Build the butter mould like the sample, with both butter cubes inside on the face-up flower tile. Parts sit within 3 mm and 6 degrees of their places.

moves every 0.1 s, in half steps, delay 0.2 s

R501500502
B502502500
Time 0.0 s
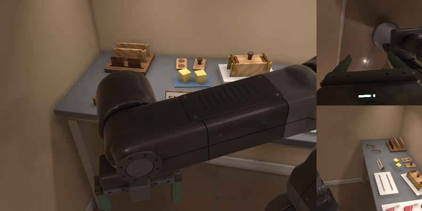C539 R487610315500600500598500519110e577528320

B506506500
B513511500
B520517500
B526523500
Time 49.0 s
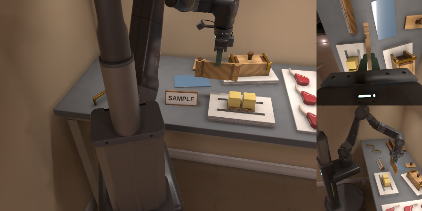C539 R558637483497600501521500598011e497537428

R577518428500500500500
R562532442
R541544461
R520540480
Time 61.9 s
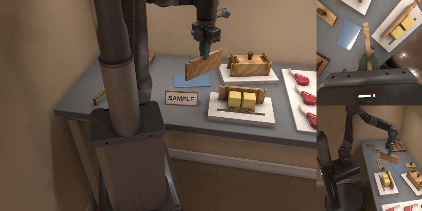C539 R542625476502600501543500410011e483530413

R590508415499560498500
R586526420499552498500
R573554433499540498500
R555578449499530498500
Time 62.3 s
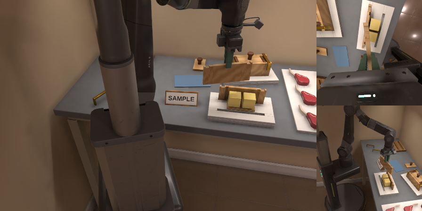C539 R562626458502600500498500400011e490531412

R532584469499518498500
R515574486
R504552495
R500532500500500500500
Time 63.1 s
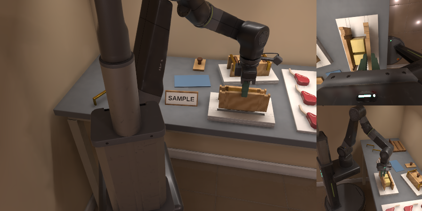C539 R572648448503600499479500402011e502535418

hold
hold
R496498501
hold
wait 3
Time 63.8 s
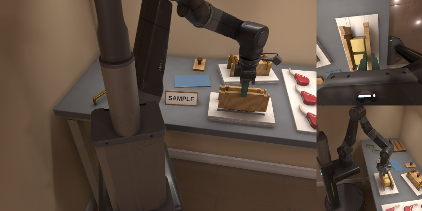C539 R572648449503600499479500402011e502535418

R498502501
R497504499
R497508499
R499508498
R499508498
R497508499
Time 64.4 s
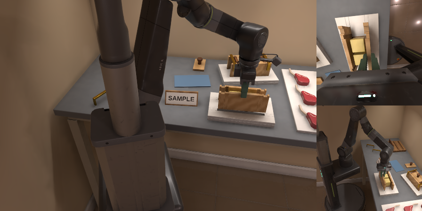C539 R572649449503600499479500402011e503535419

R496508501
R496506501
R497506499
R497506499
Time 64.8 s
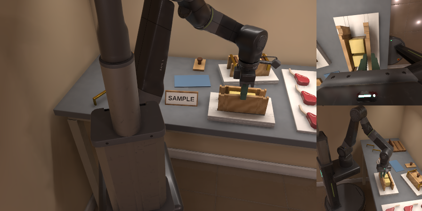C539 R572652449503600499479500402011e503536419

R499508498501500502500
R500508500501500504500
R502508499501500504500
R502506499
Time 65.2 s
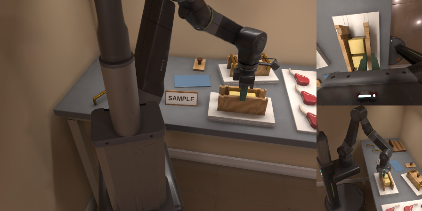C539 R572653449502600500479500402011e505537420

R499502498
R497500499500500500500
hold
hold
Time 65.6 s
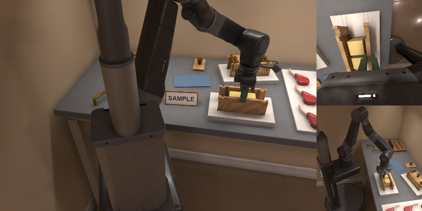C539 R572654449500600500479500402011e506537420

R497498499
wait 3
R500498500500500500510
R500498500500500500508
hold
hold
R497500499
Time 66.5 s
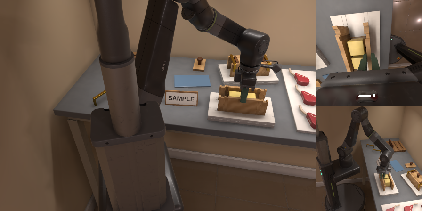C539 R572654449500600500479500402021e506537421

hold
hold
hold
hold
hold
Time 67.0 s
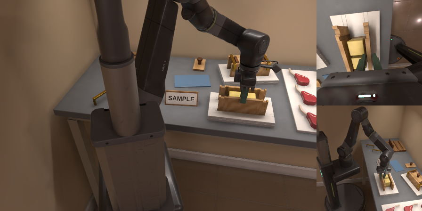C539 R572655449500600500479500402019e506537421

R497488499
R497474502
R482460512
R462456525
R438468543
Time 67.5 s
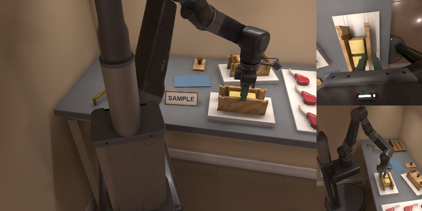C539 R571650450500600500479500402019e503536419

R419484558500500500505
R410494564
R409496565
R409496565
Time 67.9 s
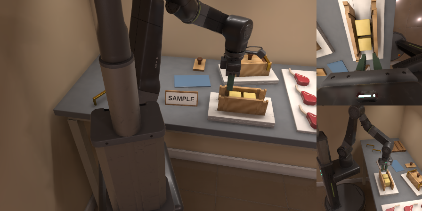C539 R555645461500600499479499402021e493533419

R409498565
R409498565
R409498565
R410496564
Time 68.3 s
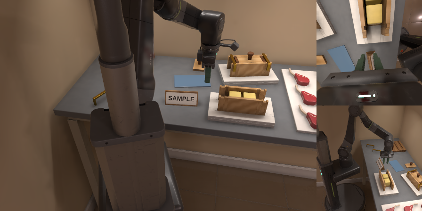C539 R536645475500600499479499402024e485532420

R410496564
R409498565
R409498565
R409498565
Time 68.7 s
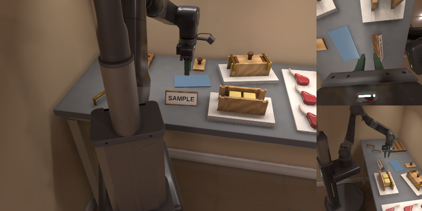C539 R517644488500600499479499402024e479532423

R411496565
R410498564
R410498564
R410496564
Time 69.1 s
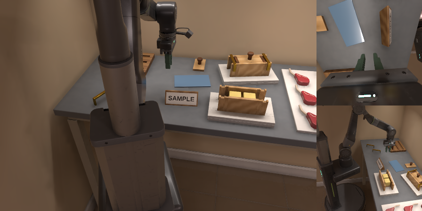C539 R498644502501600499479499402024e474534430

R410496564
R410498564
R411498565
R410496564
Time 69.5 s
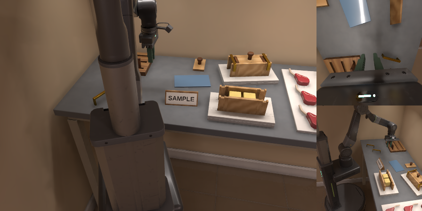C539 R479644516501600499479499402024e467537438

R410496564
R412496563
R412498563
R412498563
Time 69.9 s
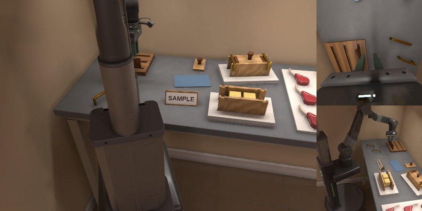C539 R460643530501600499479499402024e459542448

R414500559
R428508550
R444518539
R468522524
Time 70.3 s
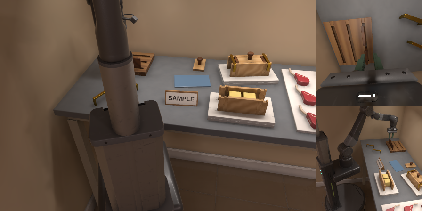C539 R442644543501600499479499402024e451550458

R487520509
R497512499
hold
hold
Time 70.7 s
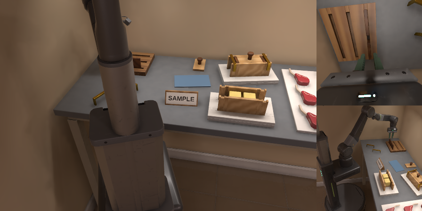C539 R437648546500600499479500402024e448554461

R502498499
R502502499
R503520498
R503538498
R502540499
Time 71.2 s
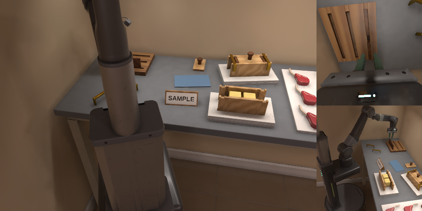C539 R437650546500600500479500402024e448554462

R501530497
R501518497
R501510497
hold
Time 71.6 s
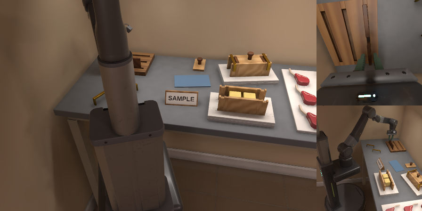C539 R438657546500600499479500402024e447556464

hold
R501500497501500502476
hold
R502498499500500500500
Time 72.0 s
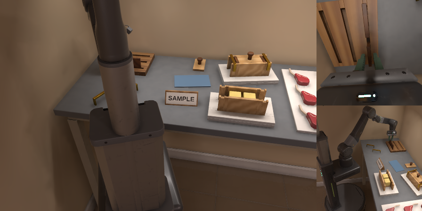C539 R438658546500600500479500402024e447556464

hold
hold
hold
hold
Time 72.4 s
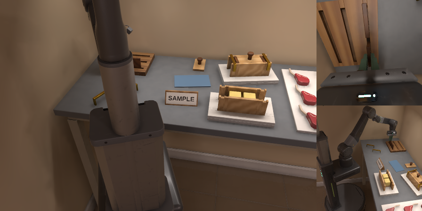C539 R438658546500600500479500402009e447556464

hold
hold
hold
R502498496
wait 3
R501486497
R501470497
R503444498
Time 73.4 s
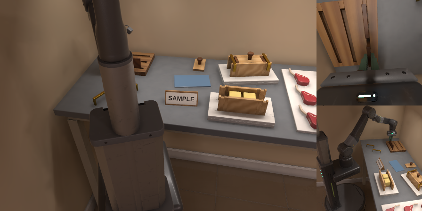C539 R438657546500600500479500402009e448556464

R508424495
R522408486500496500500
R538406475500492500500
R560420460500488500500
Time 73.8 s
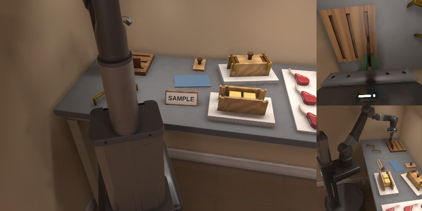C539 R440642545500600500480500402009e450551458

R578442451499484498500
R588464444499480498500
R591482442499476498500
R595492440499474498500
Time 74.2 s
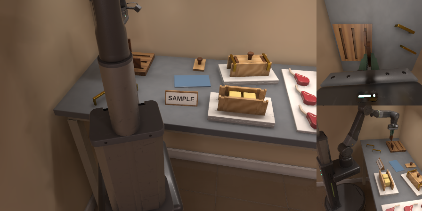C539 R455629535500600500491500400009e458542447

R595498440501472497500
R595500440502472499500
R596498439499470498500
R596498439499470498500
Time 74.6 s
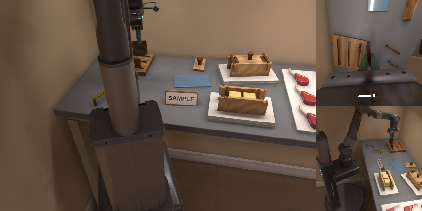C539 R475629523501600500511500401009e466536437

R595500440499468498500
R594498438501468497500
R595498440501466497500
R595498440501466497500
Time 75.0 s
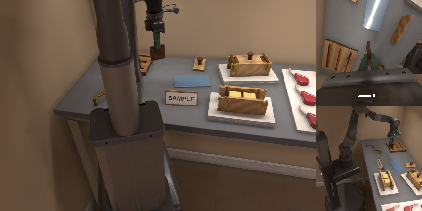C539 R496629511501600500534500406009e473533428

R595500440501466497500
R594498438501466497500
R594498438499466498500
R593500441499466498500
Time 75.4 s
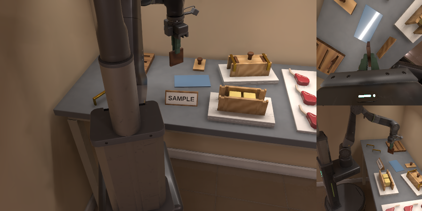C539 R516629498502600502556500417009e478531422

R594500443501466497500
R593498441501466497500
R593498441501468497500
R593500441501468497500
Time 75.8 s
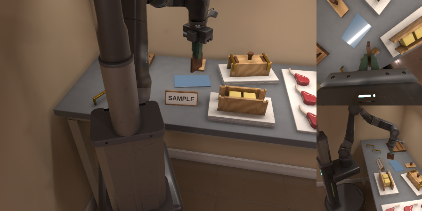C539 R536629486502600503575500434009e483531419

R593500441500470500500
R593498441500470500500
R593500441501472497500
R593498441501472497500
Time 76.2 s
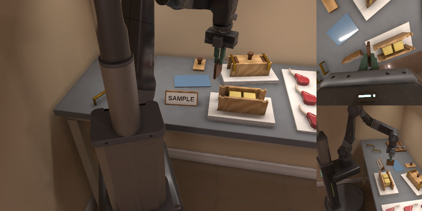C539 R557629473501600504588501453009e490532418

R593498441499474498500
R593500441499476498500
R588506444501480497500
R570518454502484499500
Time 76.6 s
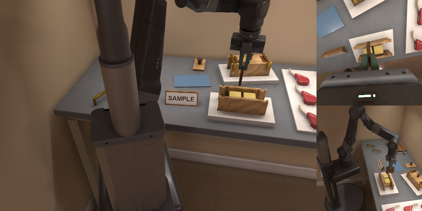C539 R577629461501600504596500471009e500535419

R552528466500488500500
R528530481
R507524493
R497512499
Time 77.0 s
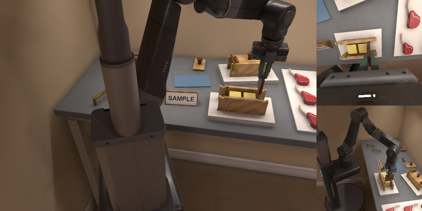C539 R589634454501600505598500479009e510538419

hold
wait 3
R496500501
hold
hold
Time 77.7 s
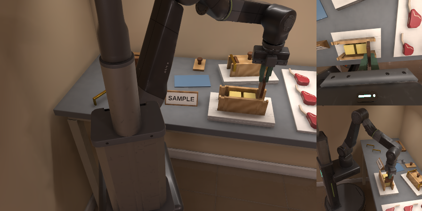C539 R589636454501600505598500479009e510538420

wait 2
R497500499
R497504499
R499506498
R499506498
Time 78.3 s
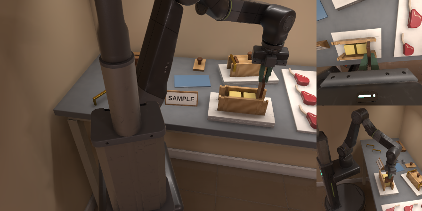C539 R589637454501600505598500479009e510538420

R498504497
R496504498
R497506499497500499500
R498508501496500501500
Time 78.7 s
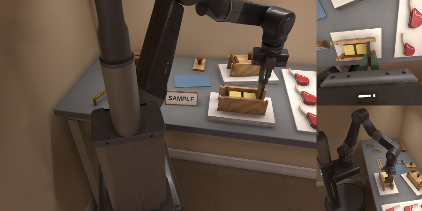C539 R589638453501600505598500479009e510539420

R499510503494500502500
R499510503494500502500
R499510503
R498508501497500499500
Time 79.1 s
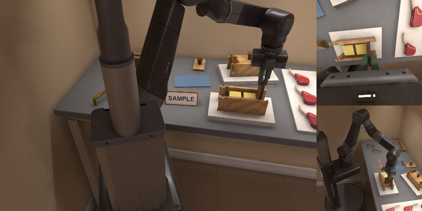C539 R589640454500600501598500479009e512540422

R497510499
R497510499
R497510499
R497510499
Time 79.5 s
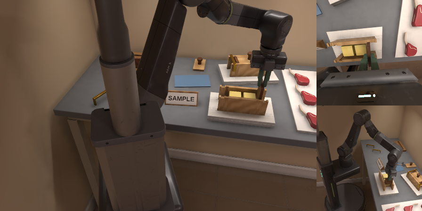C539 R589642454500600499598500479009e513541423

R497510499
R497510499
R499510498
R499510498
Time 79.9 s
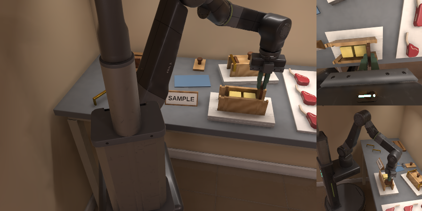C539 R589645454500600499598500479009e514541423

R498510501
R498510501
R497510499
R499510498
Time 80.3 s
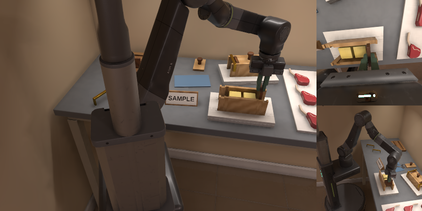C539 R589647454500600499598500479009e515542424

R499510498
R497510499
R497510499
R497510499
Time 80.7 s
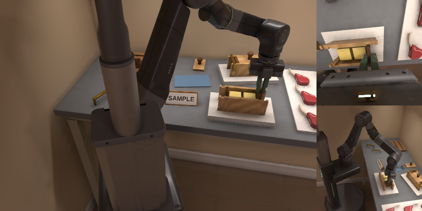C539 R589650454500600499598500479009e516542425

R497510499
R497510499
R497510499
R498510501
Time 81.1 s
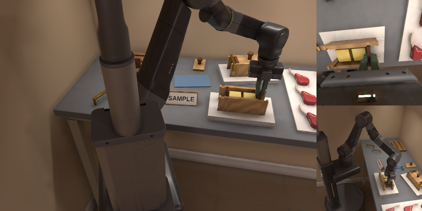C539 R589652454500600499598500479009e516543425

R500510500
R499508498
hold
R497500499
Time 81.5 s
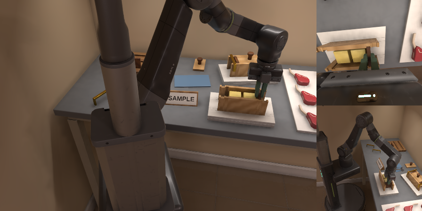C539 R589655454500600499598500479009e517544426

hold
hold
R497500499501500502510
R497500499501500502508
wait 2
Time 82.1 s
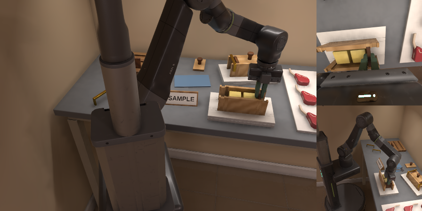C539 R589655454500600500598500479009e518544426

hold
hold
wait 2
R497486499
R494474502500498500500
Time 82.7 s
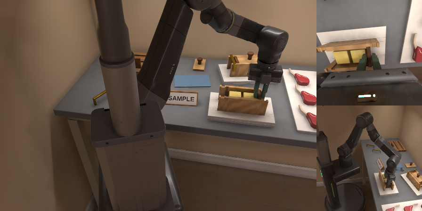C539 R589655454500600500598500479017e518544426

R480462513499496498500
R460456526500492500500
R435466543500484500500
R416482555500478500507
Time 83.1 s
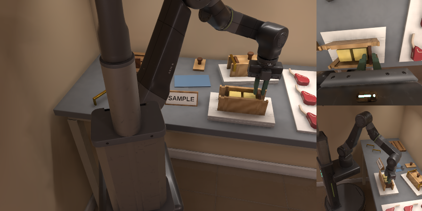C539 R586649456500600499598500481017e512541425

R406494562500474500500
R406496562500472500500
R406496562500470500500
R406496562501468502500
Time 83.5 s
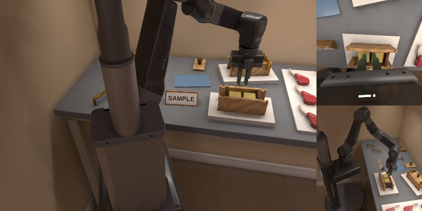C539 R569646468500600499600500498023e501537426

R406496562501466502500
R406496562501464502500
R406496562500464500500
R406496562502464499500
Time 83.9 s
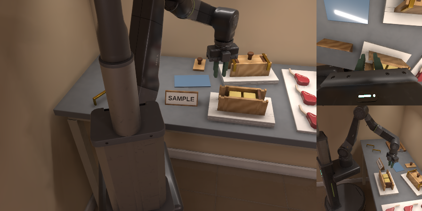C539 R549645481500600499598500522024e492535428

R406498562501462502500
R408496560501462502500
R408496560501462502500
R406496562501462502500
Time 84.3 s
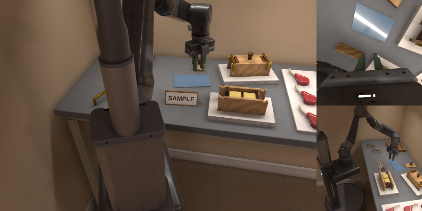C539 R529645494500600499588500548024e484535431

R406496562501462502500
R406496562500462500500
R408496560500464500500
R408498560501464502500
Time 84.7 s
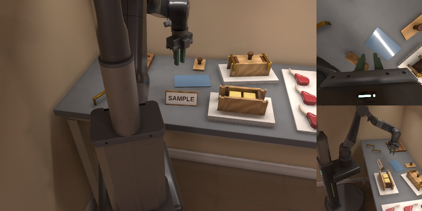C539 R510644508500600500571500570024e478536436

R408496560501466502500
R406496562501466502500
R406496562501468502500
R408496560501470502500
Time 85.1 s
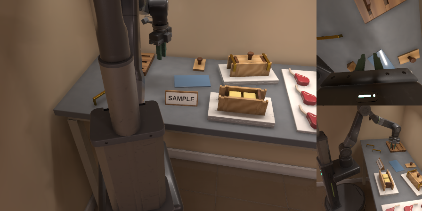C539 R490643521500600499551500586024e470540444

R410496559502472499500
R412500556502476499500
R424510548501482502500
R442518538501486502500
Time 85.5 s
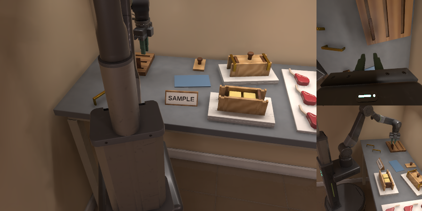C539 R470643534501600500530500595024e462545452

R465522523501492502500
R484520508501496502500
R497512499
hold
